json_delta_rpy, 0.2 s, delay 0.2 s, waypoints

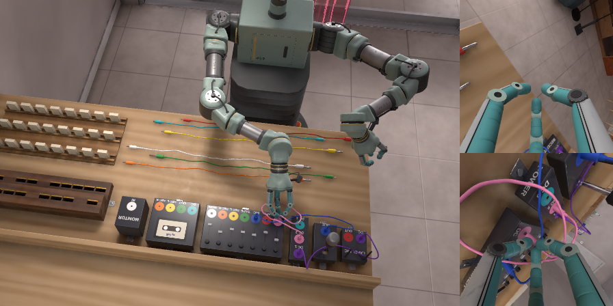R 728 82 85, 78 11 -61, 60 10 79, 5, tips 0 -16 146, 8 3 144, -7 3 144. L 477 404 118, 0 53 -85, 0 85 53, 21, tips 0 18 146, 17 -9 147, -16 -9 147. Base. Camera 1317 -35 1511, -49 -5 -87, -12 99 1

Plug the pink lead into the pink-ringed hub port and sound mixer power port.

{"right": {"position": {"x": -2.0, "y": -0.2, "z": -9.7}, "rotation": {"roll": 0.0, "pitch": 0.6, "yaw": 0.0}, "grip": 0.00, "thumb": {"thumb_x": 0.0, "thumb_y": 0.2, "thumb_z": 0.6}, "index": {"index_x": -10.2, "index_y": -2.4, "index_z": -5.1}, "middle": {"middle_x": 8.4, "middle_y": -2.6, "middle_z": -4.8}}, "left": {"position": {"x": -0.2, "y": -0.8, "z": 0.0}, "rotation": {"roll": 0.0, "pitch": -0.2, "yaw": 0.0}, "index": {"index_x": -0.2, "index_y": 0.0, "index_z": 0.0}, "middle": {"middle_x": 0.0, "middle_y": -0.1, "middle_z": 0.1}}}
